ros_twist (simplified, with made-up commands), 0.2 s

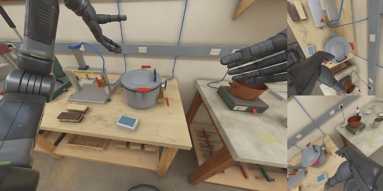R 323 -145 427, 35 73 -59, 68 -63 -37, 96, tips 15 -12 123, 21 106 124, 4 106 125, -13 107 122, -28 104 102. L 554 172 450, 51 -82 -26, -13 -38 92, 96, tips 15 12 123, 21 -106 124, 4 -106 125, -13 -107 122, -28 -104 102. Camera 102 12 506, 76 11 -64, 14 -99 -1

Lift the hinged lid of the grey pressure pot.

right_twist: {linear: {x: 0.001, y: -0.002, z: 0.000}, angular: {x: 0.00, y: 0.00, z: 0.00}}
right_gripper: {position: 0.096}
right_thumb: {thumb_x: 0.000, thumb_y: 0.000, thumb_z: 0.000}
right_index: {index_x: 0.000, index_y: 0.000, index_z: 0.000}
right_middle: {middle_x: 0.000, middle_y: 0.000, middle_z: 0.000}
right_ring: {ring_x: 0.000, ring_y: 0.000, ring_z: 0.000}
right_little: {little_x: 0.000, little_y: 0.000, little_z: 0.000}
left_twist: {linear: {x: 0.097, y: -0.215, z: -0.163}, angular: {x: 0.72, y: 0.26, z: -0.08}}
left_gripper: {position: 0.096}
left_thumb: {thumb_x: 0.000, thumb_y: 0.000, thumb_z: 0.000}
left_index: {index_x: 0.000, index_y: 0.000, index_z: 0.000}
left_middle: {middle_x: 0.000, middle_y: 0.000, middle_z: 0.000}
left_ring: {ring_x: 0.000, ring_y: 0.000, ring_z: 0.000}
left_little: {little_x: 0.000, little_y: 0.000, little_z: 0.000}
